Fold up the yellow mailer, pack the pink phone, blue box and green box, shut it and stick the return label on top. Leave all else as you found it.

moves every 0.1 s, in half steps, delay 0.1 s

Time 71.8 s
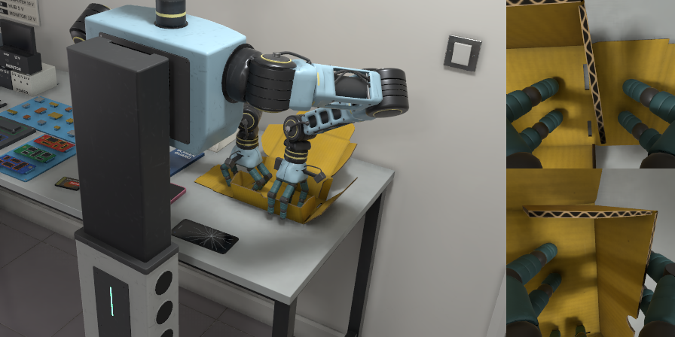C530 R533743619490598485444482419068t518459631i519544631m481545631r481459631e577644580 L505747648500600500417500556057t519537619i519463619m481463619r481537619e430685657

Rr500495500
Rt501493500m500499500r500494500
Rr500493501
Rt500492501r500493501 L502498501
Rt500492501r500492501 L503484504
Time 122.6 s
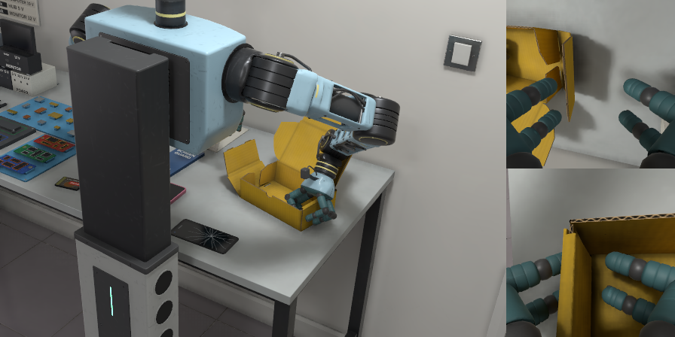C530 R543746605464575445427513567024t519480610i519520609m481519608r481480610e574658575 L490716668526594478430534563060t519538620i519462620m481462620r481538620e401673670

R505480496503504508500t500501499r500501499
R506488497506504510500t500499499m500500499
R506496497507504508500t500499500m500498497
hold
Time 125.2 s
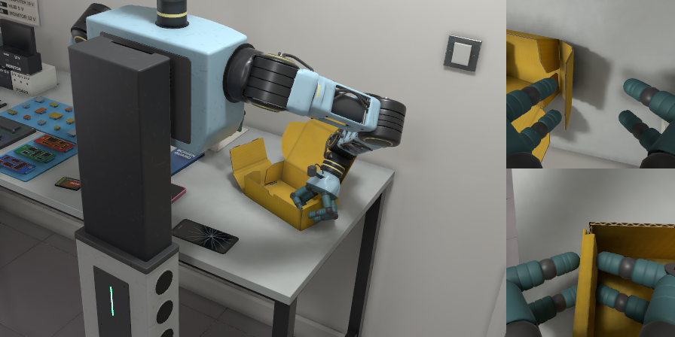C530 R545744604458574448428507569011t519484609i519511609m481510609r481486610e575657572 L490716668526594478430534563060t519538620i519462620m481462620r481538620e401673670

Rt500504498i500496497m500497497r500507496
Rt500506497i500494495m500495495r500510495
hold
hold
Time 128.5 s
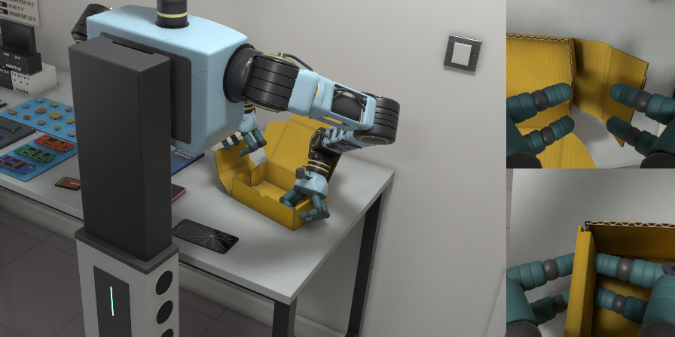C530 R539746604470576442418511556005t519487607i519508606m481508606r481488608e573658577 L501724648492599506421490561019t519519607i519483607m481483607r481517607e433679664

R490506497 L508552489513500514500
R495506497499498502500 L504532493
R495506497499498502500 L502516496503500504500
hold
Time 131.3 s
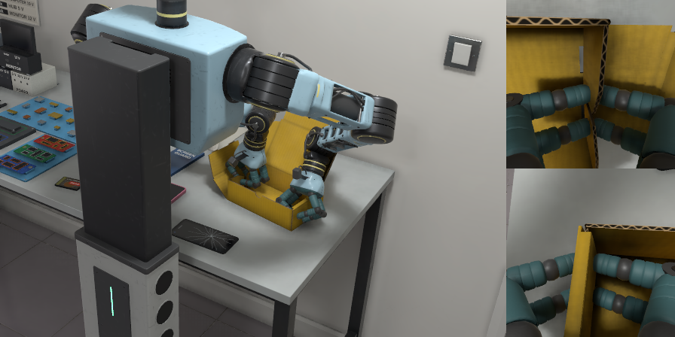C530 R538746604472576442416511554005t519487607i519508606m481508606r481487608e572659578 L505744647485598513424479562000t519507607i519494606m481494606r481507607e440681658

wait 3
Rt500501500i500498500m500499500r500504498
Rt500501500i500500501m500501500r500501500
Rt500498500i500502500m500502500r500498500
Rt500496500i500504500m500504500r500496500
Rt500493500i500509501m500510501r500494500
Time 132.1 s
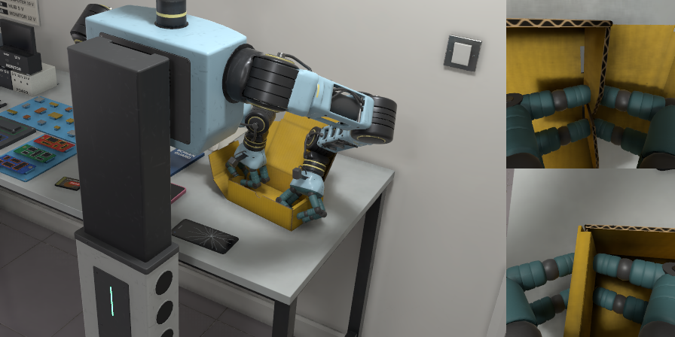C530 R538746604472576442416511554007t519486607i519509606m481509606r481486609e572659578 L505744647485598513424480562000t519507607i519494606m481494606r481507606e440681658

Rt500492501i500511502m500510502r500494500
Rt500497501i500508502m500508502r500494500
Ri500505502
R499498497t500501501i500502502m500502501r500497500e500494504
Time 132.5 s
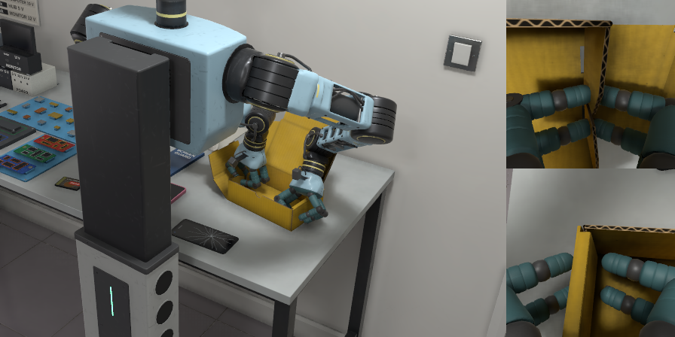C530 R538746604472576442416510554024t519479608i519519607m481519608r481479609e572659578 L505744647485598513424480562000t519507607i519494606m481494606r481507606e440681658

R499490497m500501501
R499482497499502502500
R499478497500510504500r500501500
R503484499502516510500r500502500
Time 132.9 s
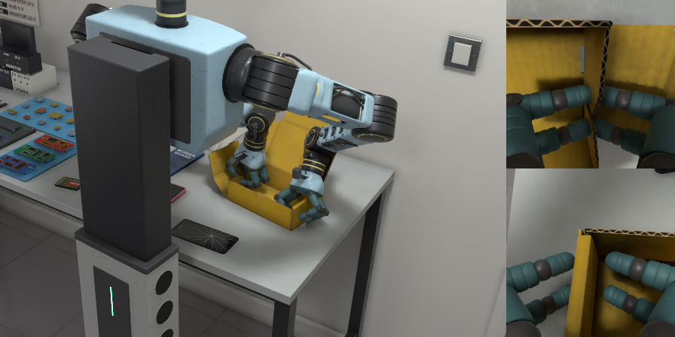C530 R538744604471576442417510554024t519480609i519520609m481520609r481477609e573657577 L505744647485598513424480562000t519507607i519494606m481494606r481507606e440681658

R504496497501520512500
R504502497501518512500r500502500
hold
R500502500501506503500
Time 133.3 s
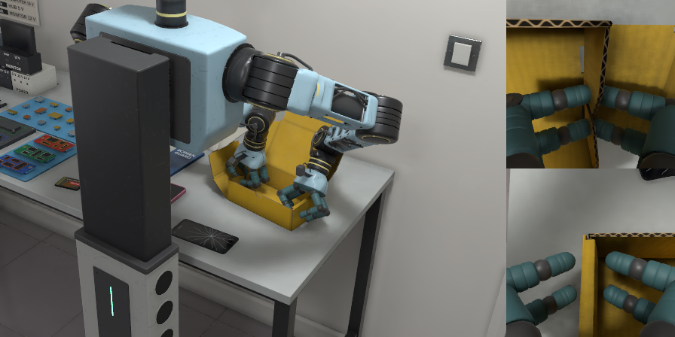C530 R538743604461574446422505562024t519480609i519520609m481520609r481479609e575657574 L505744647485598513424480562000t519507607i519494606m481494606r481507606e440681658

hold
hold
hold
hold
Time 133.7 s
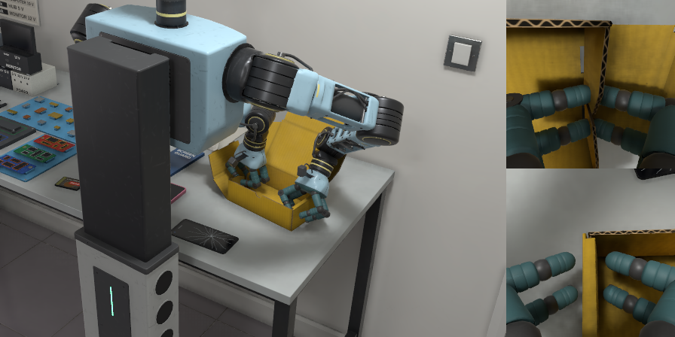C530 R538743604460575447423504564024t519480609i519520609m481520609r481480609e575657573 L505744647485598513424480562000t519507607i519494606m481494606r481507606e440681658

hold
R500502500
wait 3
R500502500496500498500t500505500i500495500m500495500r500505500
R499502502496500495500
R499504502t500505500i500495500m500495500
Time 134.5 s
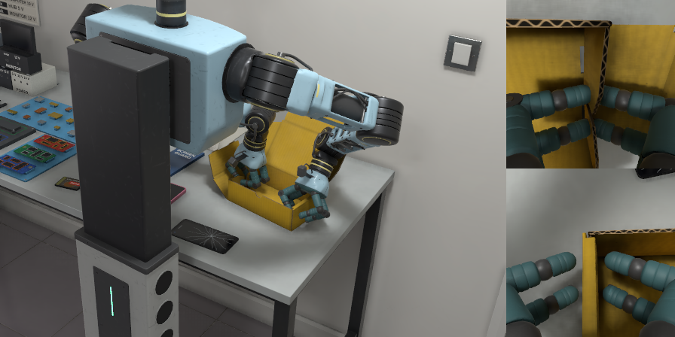C530 R538743604461575446423506564018t519483609i519517609m481517609r481483609e575657574 L505744647485598513424480562000t519507607i519494606m481494606r481507606e440681658

R497506501496500498500t500505500i500495500m500495500r500505500
R497506501t500505500i500495500m500495500r500505500
R497506501t500505500i500495500m500495500
R498510499i500495500m500501500r500505500
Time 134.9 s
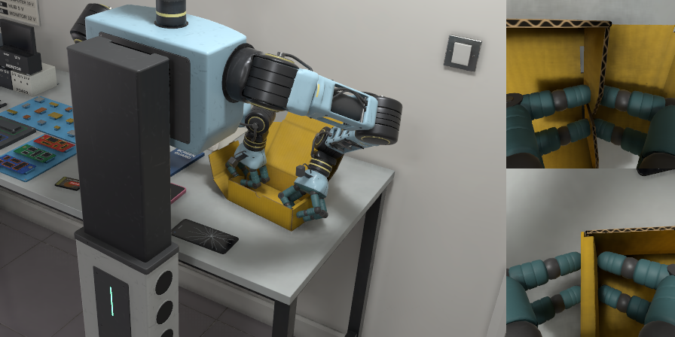C530 R538744604462575446423507564008t519488609i519512609m481513609r481488609e574657574 L505744647485598513424480562000t519507607i519494606m481494606r481507606e440681658

R498516499t500499500i500495500r500505500
R498520499i500501500
R498524499t500502499i500498499m500496499r500501499
R499526497t500505498i500496497m500493497r500504497
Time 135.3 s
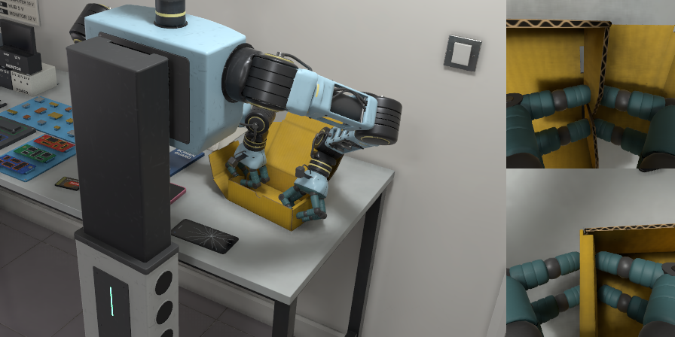C530 R538745604463577447424507564007t519487609i519511609m481514609r481490610e574657574 L505744647485598513424480562000t519507607i519494606m481494606r481507606e440681658

R497524496t500507496i500492495m500491495r500506495
Ri500493495
R497522496
hold
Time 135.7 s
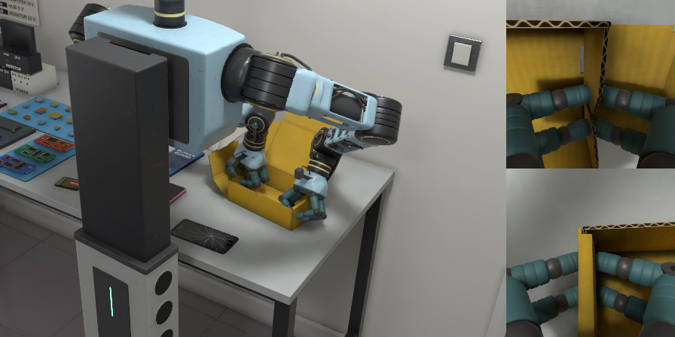C530 R538745605464578449423507564004t519489609i519509608m481511608r481490609e574657574 L505744647485598513424480562000t519507607i519494606m481494606r481507606e440681658

hold
R498514495t500504498i500496497m500495497r500505497
R498508495t500501499i500499499m500498499r500502499
R498506495t500499500i500501500m500501500r500499500
R499506497490500506500t500497500i500503500m500503500r500497500
R500502500499500502500t500495500i500505500m500505500r500495500
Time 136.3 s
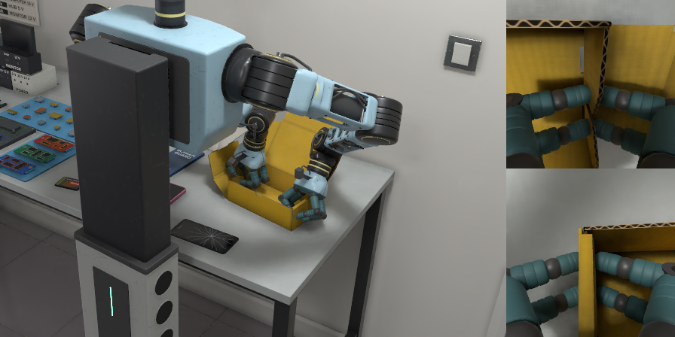C530 R538745604464577448423507564007t519487609i519510609m481512609r481489609e574657574 L505744647485598513424480562000t519507607i519494606m481494606r481507606e440681658

R504498505510500494500t500485501i500517501m500516501r500483501
R511496510524498483500t500486502i500516502m500514502r500485502
R516496517540498471500t500491502i500512502r500489502
R520500522551498463500
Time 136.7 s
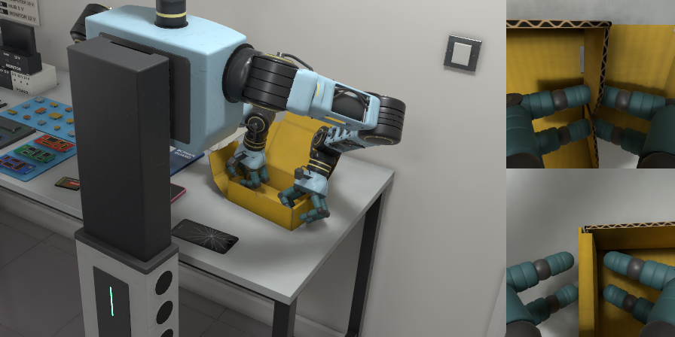C530 R540745606469584455423506564034t519474611i519524610m481524610r481476611e577654570 L505744647485598513424480562000t519507607i519494606m481494606r481507606e440681658

R519508524557498460500
R519516524559498461500
R517520523554496465500
R511524517541498474500
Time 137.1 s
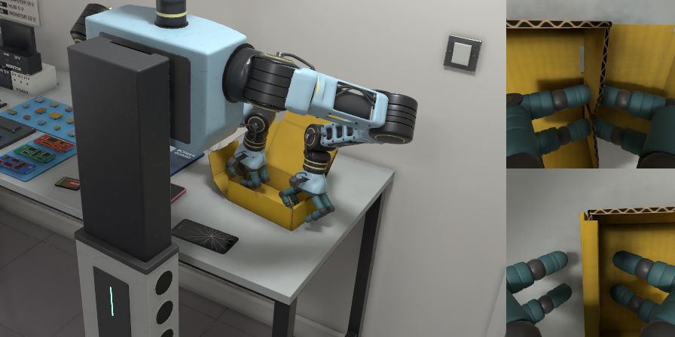C530 R544747610490598484423503564037t519473611i519527611m481526611r481473611e580651562 L505744647485598513424480562000t519507607i519494606m481494606r481507606e440681658

R505526512527498483500
R502526505
R501524503
Ri500501501m500501501
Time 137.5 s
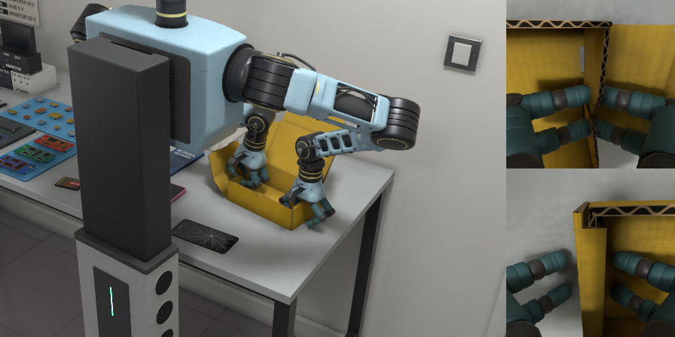C530 R545750612500600500423500564036t519473611i519526610m481525610r481473611e580652560 L505744647485598513424480562000t519507607i519494606m481494606r481507606e440681658

Rm500502502
Ri500503503m500503503
Ri500504504m500504504
hold
Rm500505504
Ri500505505m500505505 L498512499t500496497i500506496m500506496r500493496
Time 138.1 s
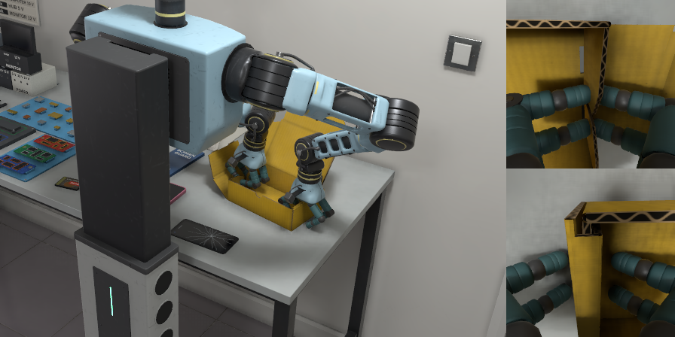C530 R545751613499600501423499564035t519473611i519525609m481525609r481473611e580652560 L505744647485598513424480562000t519507607i519494606m481494606r481507606e440681658

Rm500506505 L498506499t500500501i500499500m500500499r500500499
Ri500506505 L498500499t500502500i500498500m500498500r500502500
Ri500506506m500507506 L497494501t500504500i500496500m500496500r500504500
L497474501500500500500t500511500i500489501m500489502r500511501
Ri500507506m500508506 L497444501498500499500t500522505i500477506m500477507r500523506
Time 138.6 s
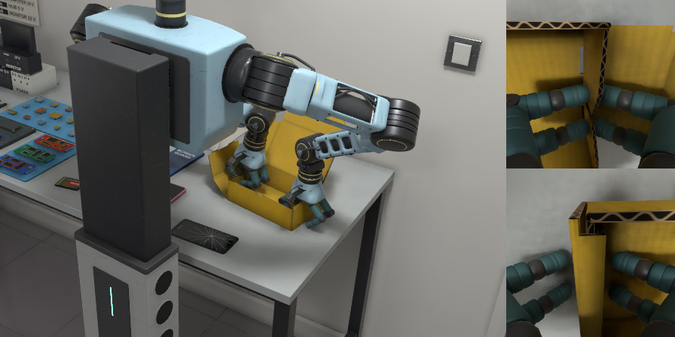C530 R545750613499600501423498564036t519473611i519525610m481525610r481473611e580652559 L504744647484598513424479562003t518510607i519491606m481491606r481510607e440681658

Ri500507506 L495418502496500495500t500527512i500474512m500474512r500526512
L493406505493500492500t500519511i500478512m500478512r500521512
Ri500507506m500508506 L485404512489500487500t500510507i500487508
L476408519483500480500
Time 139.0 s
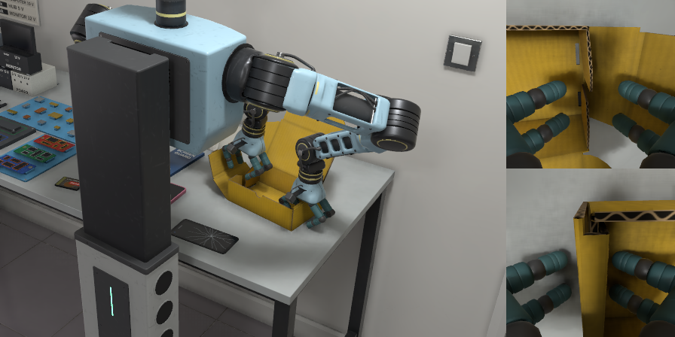C530 R545750612499600502423498563036t519473611i519526610m481526611r481473611e580652559 L504731647488599511424484563054t519536618i519466618m481466617r481535618e436679663

Ri500508506m500509506 L464420531475500474500t500501501
L447442545472500467500
L434466556470500466500
Rm500509505 L426492563470502466500
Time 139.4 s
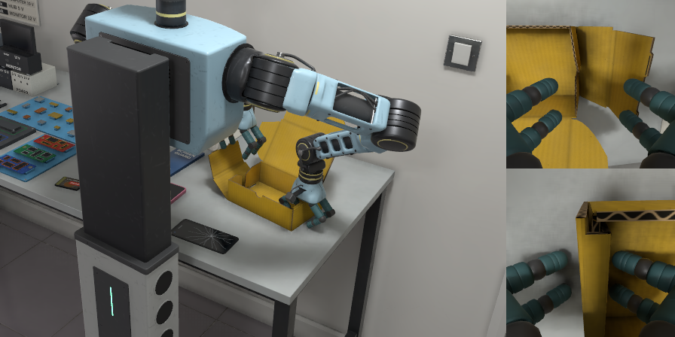C530 R545750612499600502423498563037t519473611i519526611m481526611r481473611e580652559 L498718652504600498423504563059t519538620i519462620m481462620r481538620e419677668

Ri500508506m500510505 L423508566471502469500
Ri500509506 L422518567473500470500
L429518562476500472500
L438516553481500476500
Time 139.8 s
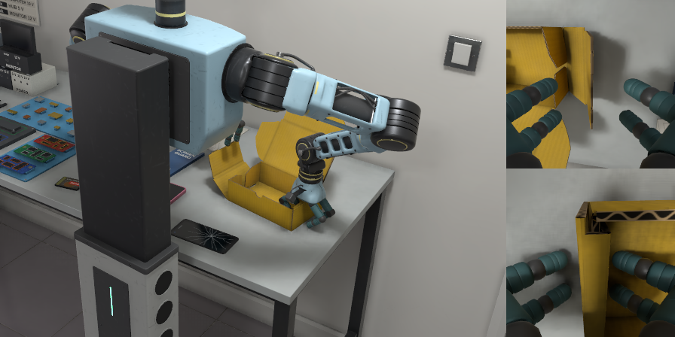C530 R545750612499600502423498564037t519473611i519526611m481526611r481473611e580652559 L485719662522596481426529561059t519538620i519462620m481462620r481538620e395672668

Rm500511505 L456512540487500482500
L475508523
Ri500510506
hold
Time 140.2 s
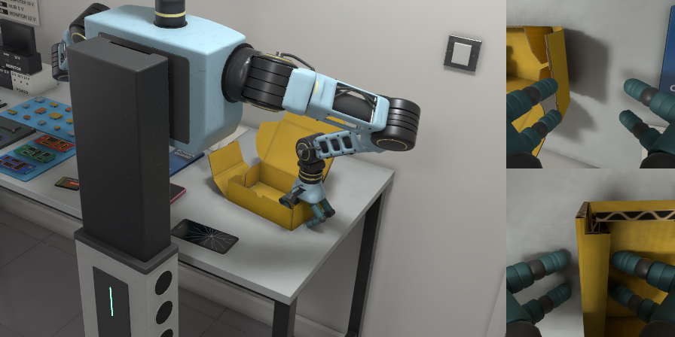C530 R545750612499600502423498564037t519473611i519526611m481526611r481473611e580652559 L478721668531591475430540559059t519538620i519462620m481462620r481538620e386668667

Rm500512505 L502500501
hold
Ri500510506
hold
Rm500512505 L503510499497500496500
Ri500510506 L505526498493498492500
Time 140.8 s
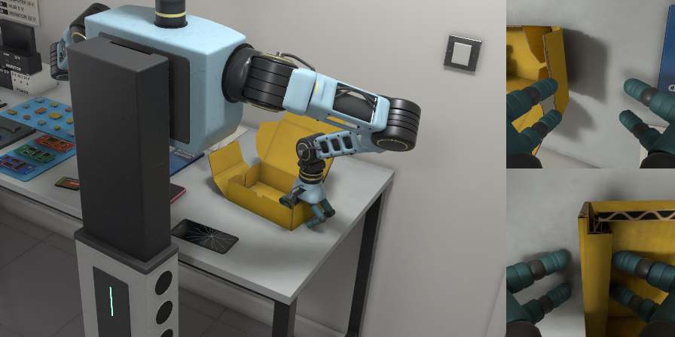C530 R545750612499600502423498564037t519473611i519527611m481526611r481473611e580652559 L478720668531591475430540559059t519538620i519462620m481462620r481538620e386668666

L509542496487498486500
L509550496486498484500
Rm500512505 L509550496486500484500
L507544495490500485500
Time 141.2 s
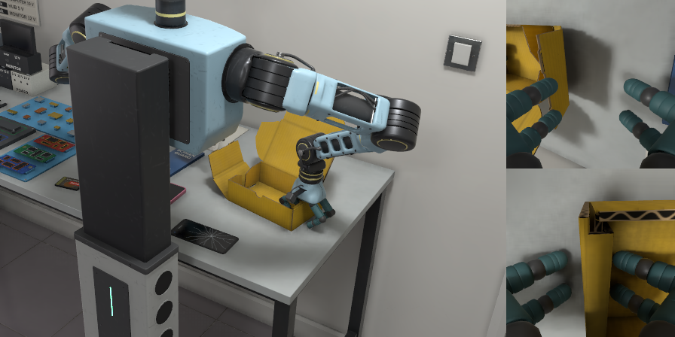C530 R545750612499600502423498564037t519473611i519527611m481527611r481473611e580652559 L480727667538587469433549555059t519538620i519462620m481462620r481538620e386670664

L522526484489500487500
L547500462489500487500
Ri500511506 L574482442489498487500
L591474426490500485500
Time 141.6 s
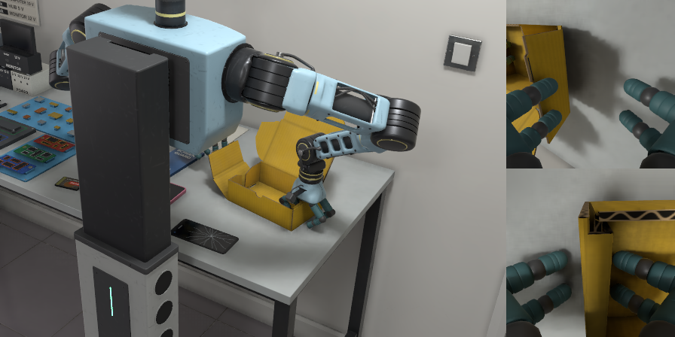C530 R545750612499600502423498564037t519473611i519527611m481527611r481473611e580652559 L484730663545581463437558552059t519538620i519462620m481462620r481538620e389674662

Rm500512505 L597484422
L598498421497500496500
L589516429507500508500
L572530441517500520500
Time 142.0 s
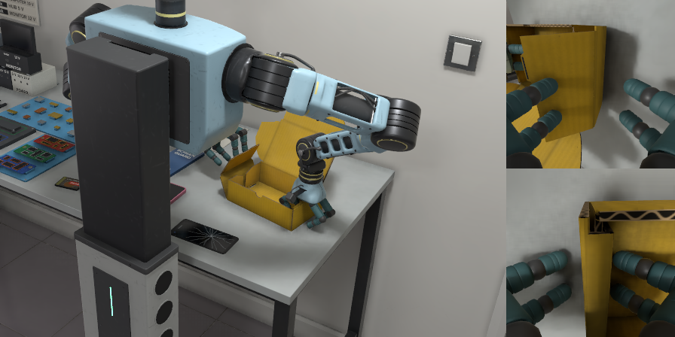C530 R545750612499600502423498564037t519473611i519527611m481527611r481473611e580652559 L500728650548578460440563549059t519538620i519462620m481462620r481538620e401682660

Ri500511507 L550532461521500525500
L526522480m500499501
hold
Rm500512505
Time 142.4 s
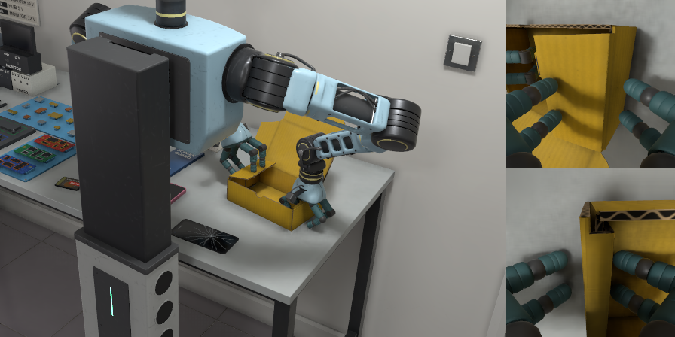C530 R545750612498600502423498564038t519473611i519527611m481527611r481473611e580652559 L508733644539586468433550555059t519538620i519462620m481462620r481538620e411684660

hold
hold
Lm500501500
hold
L499502502
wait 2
Ri500511506
L501504498500502504500t500487490i500512490m500513490r500487490
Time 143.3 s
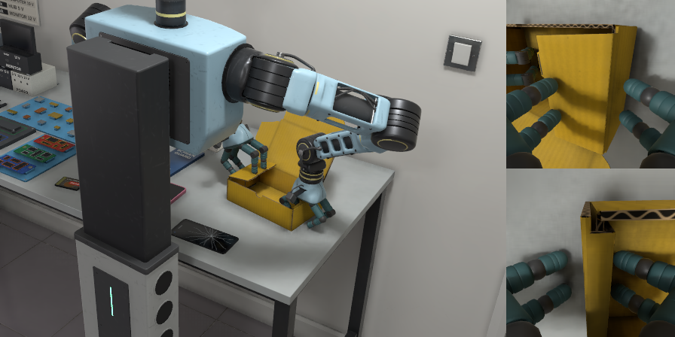C530 R545750612498600502423498564038t519473611i519527611m481527611r481473611e580652559 L508733644539587468433550555059t519538620i519462620m481461620r481538620e411684660

L504508493498504512500t500496499i500506499m500506499r500494499
L504514488495508522500t500489497i500518495m500518495r500482495
L499520488491512529500t500495500i500511498m500512498r500489498
L495526488487516534500t500496497i500506497m500507497r500493497
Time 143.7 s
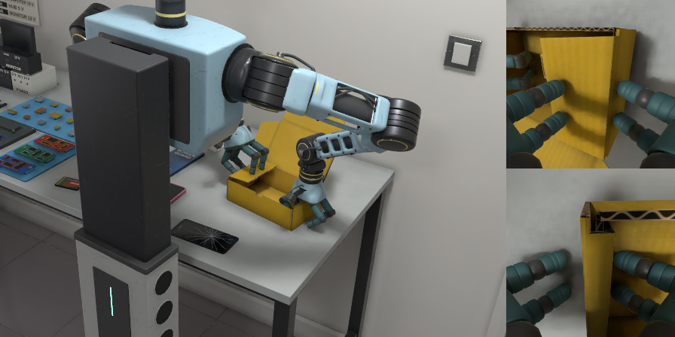C530 R545750612498600502423498564038t519473611i519527611m481527611r481473611e580652559 L508734643531589466431546556039t519529617i519474616m481472617r481529616e416684660

L490530484481518535500t500501499i500497499m500498499r500499499
L490530481477518535500m500497500
L489526483476516533500i500496501
Ri500512506 L488522485473516531500
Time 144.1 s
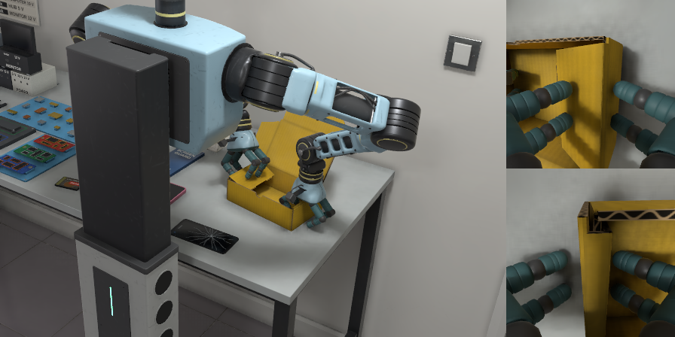C530 R545750612498600502423498563037t519473611i519526611m481527611r481473611e580652559 L506738641510589455428538558037t519528615i519475614m481473615r481528614e426683660

L488518485472516528500
L490516485470516527500
L490514485469516524500
L490514488472516524500t500499500i500501500m500501500r500497500
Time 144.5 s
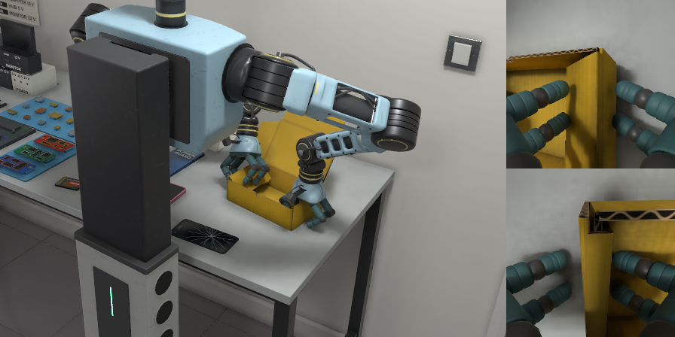C530 R545750612498600502423498563037t519473611i519527611m481527611r481473611e580652559 L503741638492581442427535559039t519529615i519474615m481473615r481529615e435682659

L492514489477512522500t500499499i500502499m500502499r500496499
Rm500511505 L494514490485510519500t500498499i500503499m500503499r500495499
L496516491494506515500t500496497i500505497m500506497r500493497
L497516492502502513500i500505497r500493498
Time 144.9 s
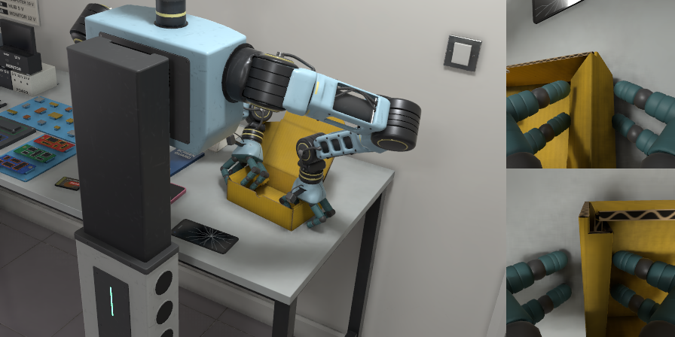C530 R545750612499600502423498563037t519473611i519527611m481527611r481473611e580652559 L502742637479571433427534559036t519527614i519475614m481474614r481528614e443680657

Ri500513506 L497520492505502512500t500495497i500506496m500507496r500491496
L497522492502502513500t500494495i500506494m500509493r500489493
L497522489502502514500i500506495m500509493r500489493
Lt500503499i500494500m500496498r500500497
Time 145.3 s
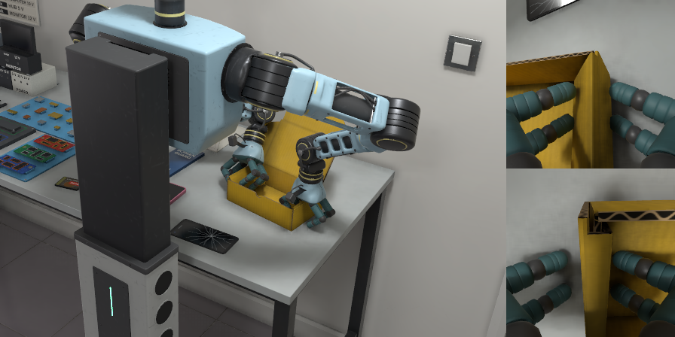C530 R545750612499600502423498563037t519473611i519527611m481527612r481473611e580652559 L502743637476574437426527561023t519521610i519482609m481479610r481525612e444680657

Rm500511504 Lm500493500
Lm500491501r500501497
L496518491491504509500m500494501
Li500498500
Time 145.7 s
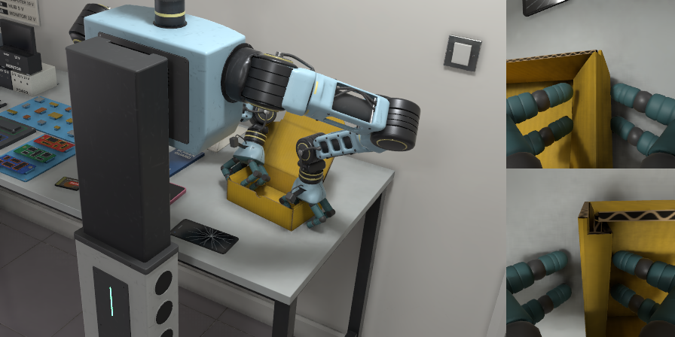C530 R545750612499600502423498564037t519473611i519527611m481527611r481473611e580652559 L502743637475576439425525561032t519525610i519476610m481475609r481526610e444680657

Lr500499498
hold
R502502501500500500500m500510504 L504502502500500500500
hold
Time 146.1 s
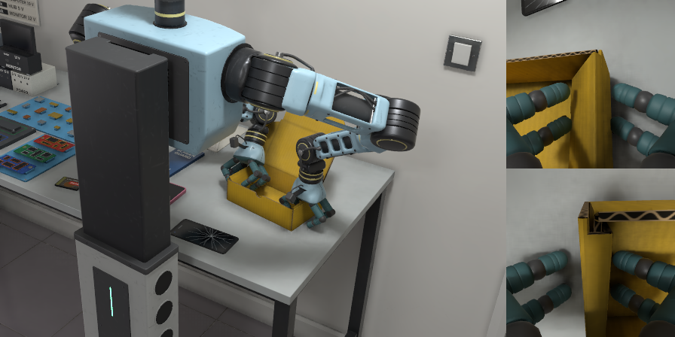C530 R545750612499600502423498564037t519473611i519527611m481527612r481473611e580652558 L502744637475576440425524562034t519525610i519475610m481475610r481526610e444680657

Ri500513505 L502502501r500499497
Lm500497500
Ri500509502m500506501
Ri500508502m500505500
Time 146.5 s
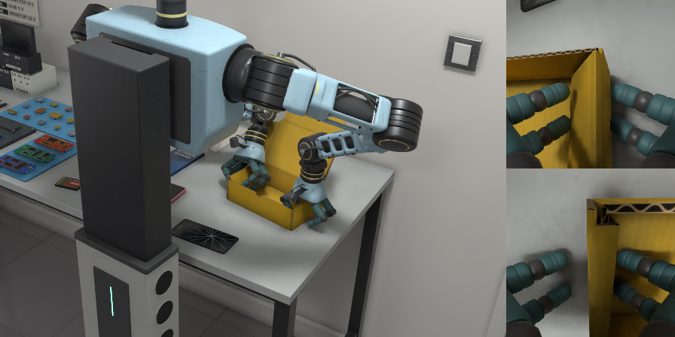C530 R546749613498600503423496563041t519473611i519531614m481531615r481473611e580651558 L502744638476577441425524561034t519525610i519475610m481474610r481525610e443680657

Ri500507501m500504499 Lr500499498
Ri500506501m500503499 L497506492493502505500m500497499
Ri500506500m500503498 L494514486486504509500
Ri500505500m500502498 L491516482485504510500
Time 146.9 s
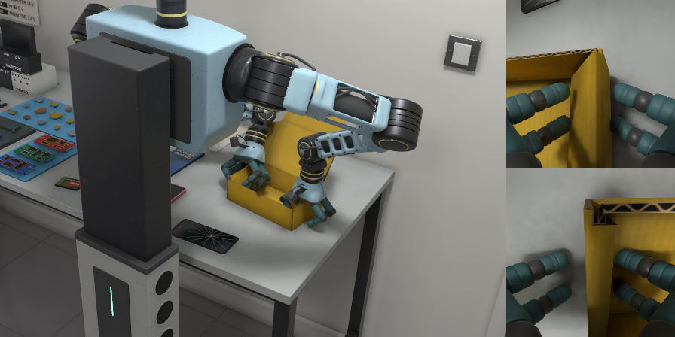C530 R545749613498600503423497563041t519473611i519530614m481530614r481473611e580651558 L502743638475576440425524561034t519525610i519475610m481474610r481525610e444680657

Ri500505500m500502498 L493518483488504510500
Ri500505500m500499498 Lm500497500
Ri500505500m500499499 L492518485489502508500
Ri500505500m500499499 L492518485
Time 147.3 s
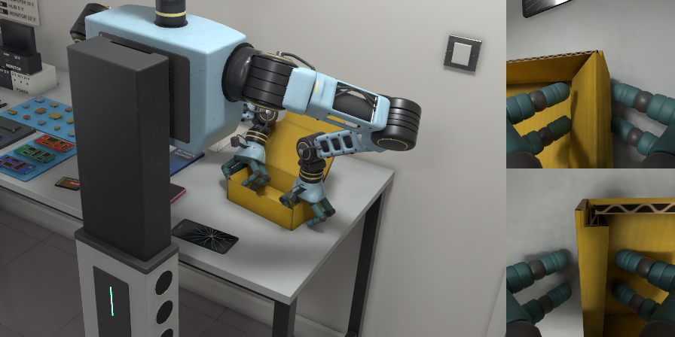C530 R545750613498600502423497563039t519473611i519529613m481528612r481473611e580652558 L502743637474575440425524562034t519525610i519475610m481475609r481525610e445680657

Ri500504500
R501506498i500504500 Lt500496499i500504499m500499500r500499499
R501514498 L492516489488502510500r500499500
R502524496i500504500 L491514491489502512500t500496499i500504499m500500501r500499500
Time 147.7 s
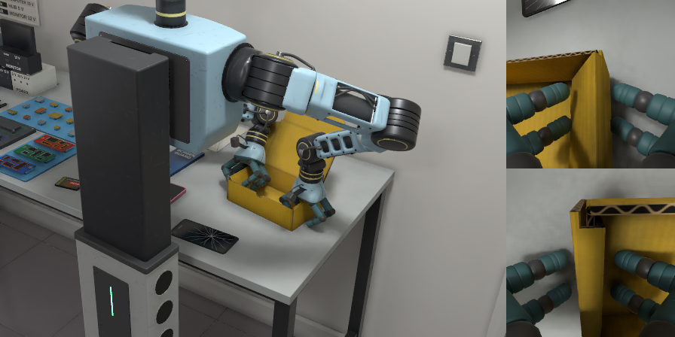C530 R545750613498600502423497564038t519473611i519528612m481527611r481473611e580652559 L502743637474575440425524562031t519524610i519476609m481475609r481525609e445680657

R505524496i500505500 L489514490493502517500t500495500i500505500m500501500r500499500
R505522494 L489514492497502519500t500495500i500505500m500501500r500499500
Ri500506502 L488516493502502522500t500495500i500505500m500500499r500499500
Ri500507502 L488516496503500524500t500501500i500505500
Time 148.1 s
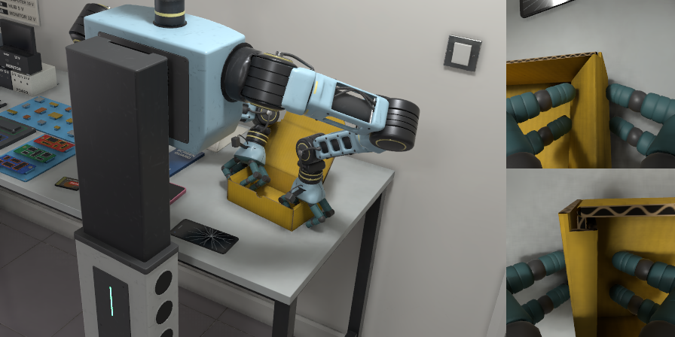C530 R545751613498600503423497564036t519474611i519525610m481526610r481473611e580652559 L501743637470575442424519563021t519519609i519481609m481475610r481525610e447679656

Ri500507503m500502503 L487516495507500526500i500505500
Rt500499501i500508503m500503503 L486516497507500529500i500505500r500501500
Ri500508504 L485514499508500527500t500496498i500504498m500505498r500495498
Ri500509504r500499501 L485514499506500523500t500489493i500512490m500515492r500485491
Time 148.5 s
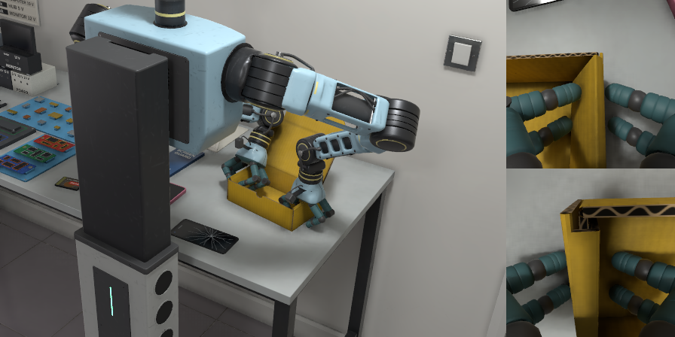C530 R545751613498600503423496563035t519474611i519525609m481525610r481474611e580652559 L500744638462576448423505564017t519520609i519486609m481475609r481525610e451677655

Rm500504503 L488512498502500517500t500484488i500518482m500523484r500477483
Rt500498502i500509504m500504504 L488512498t500485488i500519481m500521483r500479483
L490510497494498508500t500485489i500517486m500515489r500484487
Ri500510505m500504504r500498501 Li500515488m500509495r500485489
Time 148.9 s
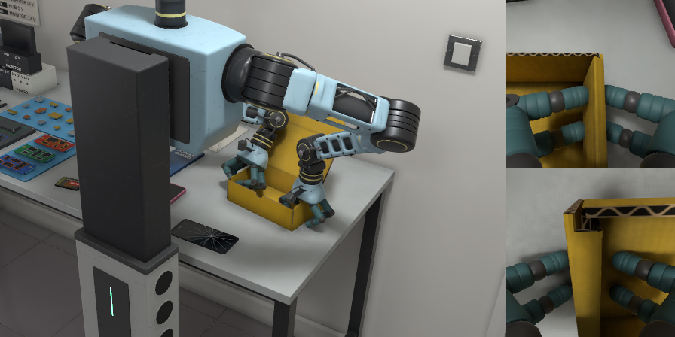C530 R545751613497600503423496564035t519474611i519526610m481526610r481474611e580652558 L499744638456576453424496565004t519513606i519493604m481491602r481514604e453677654

hold
Rt500497502i500510505m500504504r500498501 Lt500486490i500515487
Rm500505504 Li500515486
Ri500510505
Rt500496502i500511505 L493506496t500493495i500509493m500504497r500492494
Rm500505504 L493502496t500500499i500500499m500500499r500501500
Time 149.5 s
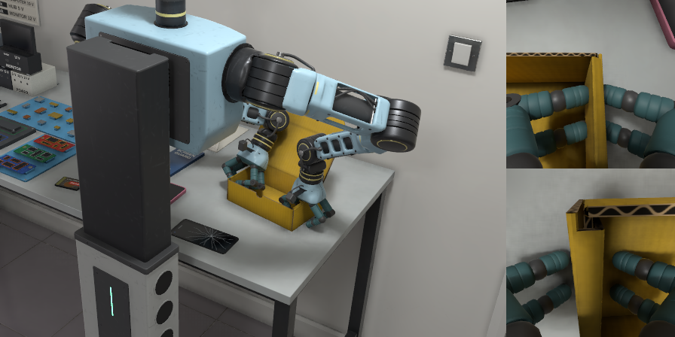C530 R545750613497600503423496563036t519474611i519526610m481526611r481473611e580652558 L499744638455576453424495565003t519512607i519493605m481491603r481513605e453676654

L495496497490494502500t500502500i500498500m500498500r500502500
Ri500511505m500505504 L494490499488494501500
Rt499495502 L496488500488496498500
Ri500511505m500505504 L497492501489496494500
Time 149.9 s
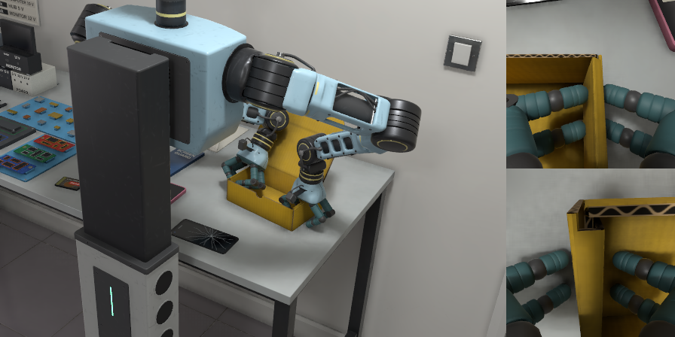C530 R545750613497600503423496563036t519474611i519526611m481527611r481473611e580652558 L499743638455574450424497565008t519515608i519490606m481488604r481516606e452677655

L499496502t500500499
Rm500505505 L499500502495498497500m500502498
Ri500511506 L499500502i500502498m500503498
Lr500499499
